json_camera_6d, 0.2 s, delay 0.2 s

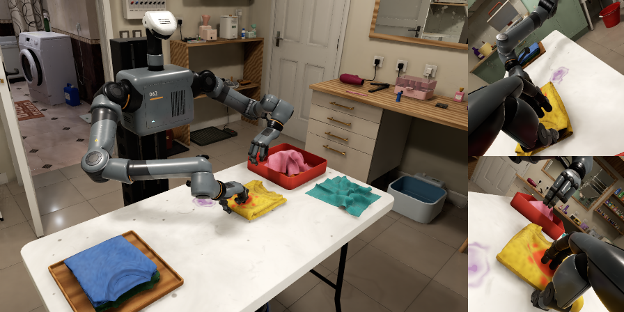R 4 175 1277, 21 75 62, 69 -57 45, 48, tips 17 15 123, 26 79 125, 6 80 124, -13 40 67. L 96 15 1418, -10 92 37, 66 -22 72, 29, tips 17 -24 124, 26 -70 125, 6 -70 125, -13 -40 67. Base. Camera 735, 4 -90 -43
{"right": {"position": [0.004, 0.175, 1.277], "rotation": [-0.691, -0.335, 0.640, 0.691, -0.567, 0.449], "gripper": 0.048, "thumb": [0.017, 0.015, 0.123], "index": [0.026, 0.079, 0.125], "middle": [0.006, 0.080, 0.124], "ring": [-0.013, 0.040, 0.067]}, "left": {"position": [0.096, 0.015, 1.418], "rotation": [-0.745, -0.314, 0.588, 0.659, -0.215, 0.721], "gripper": 0.029, "thumb": [0.017, -0.024, 0.124], "index": [0.026, -0.070, 0.125], "middle": [0.006, -0.070, 0.125], "ring": [-0.013, -0.040, 0.067]}, "base": [0.000, 0.000, 0.000]}

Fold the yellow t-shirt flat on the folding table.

{"right": {"position": [0.005, 0.178, 1.280], "rotation": [-0.692, -0.342, 0.636, 0.687, -0.583, 0.434], "gripper": 0.004, "thumb": [0.019, 0.044, 0.117], "index": [0.025, 0.063, 0.122], "middle": [0.006, 0.064, 0.121], "ring": [-0.013, 0.040, 0.062]}, "left": {"position": [0.097, 0.015, 1.418], "rotation": [-0.745, -0.315, 0.588, 0.659, -0.215, 0.721], "gripper": 0.030, "thumb": [0.017, -0.024, 0.124], "index": [0.025, -0.070, 0.125], "middle": [0.006, -0.070, 0.125], "ring": [-0.013, -0.040, 0.066]}, "base": [0.000, 0.000, 0.000]}
